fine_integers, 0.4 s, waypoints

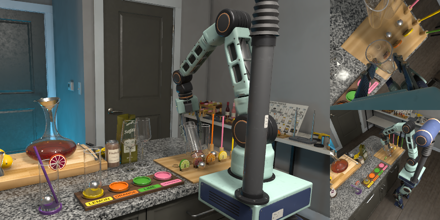R 436 -89 1077, -4 -21 -98, -51 -84 20, 57. Base. Camera -521 728 1397, 81 -56 -16, -57 -82 2
43627,-8907,107659,28189,-7800,239,5723,0,0,0

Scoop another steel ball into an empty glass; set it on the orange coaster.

35182,-9652,104295,29445,-3785,-6765,4760,-6,-3,0
